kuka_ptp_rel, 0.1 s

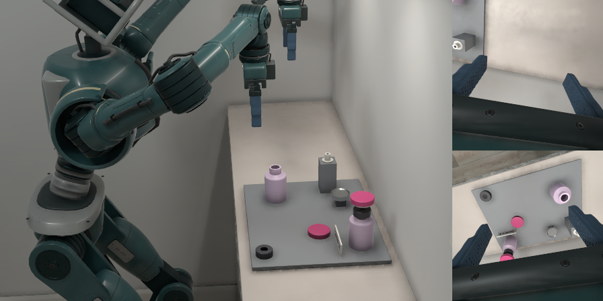R joints 127 36 -99 103 -58 96 -114, 396 -131 291, 0 0 -100, 0 100 0, 109. L joints 134 32 -118 76 -54 97 -142, 497 212 321, -1 -1 -100, -2 100 -1, 108. Torso joints 345. Base. Camera 362 -1680 928, -2 90 -43, 100 0 -4

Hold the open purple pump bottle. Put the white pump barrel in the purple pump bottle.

R: PTP_REL {A1 -0.99, A2 -1.37, A3 -0.22, A4 -1.40, A5 -0.81, A6 -0.70, A7 -0.23}
R: GRIP(68.5)
L: PTP_REL {A1 -2.00, A2 0.45, A3 0.39, A4 0.54, A5 2.63, A6 -1.35, A7 3.73}
L: GRIP(76.0)
